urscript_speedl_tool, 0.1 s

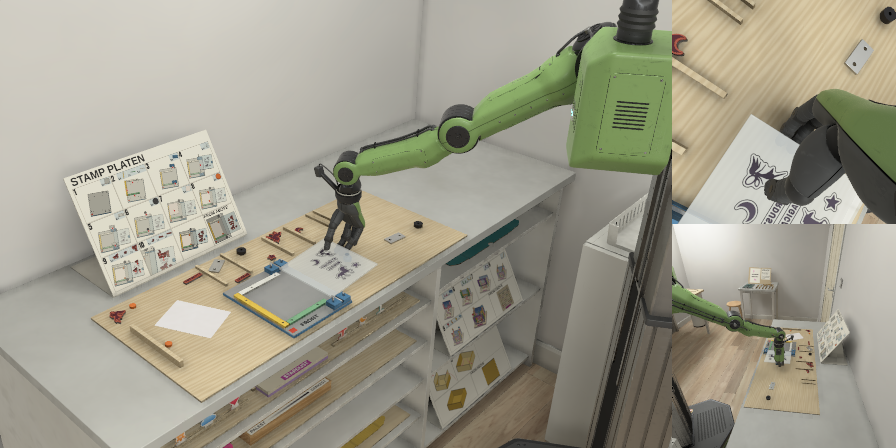R 11 1016 1695, -41 81 -41, 55 58 60, 40, tips 15 20 124, 24 75 125, 6 74 125, -10 40 66. Base. Camera 1067, 1 49 87, 100 -2 0

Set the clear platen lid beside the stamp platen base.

speedl(in_tool([0.000, 0.022, 0.032, 0.05, 0.10, -0.03]), a=5)
rq_move(152)
set_thumb([0.000, 0.000, 0.000])
set_index([0.000, 0.000, 0.000])
set_middle([0.000, 0.000, 0.000])
set_ring([0.000, 0.000, 0.000])
set_base([0.000, 0.000, 0.00])
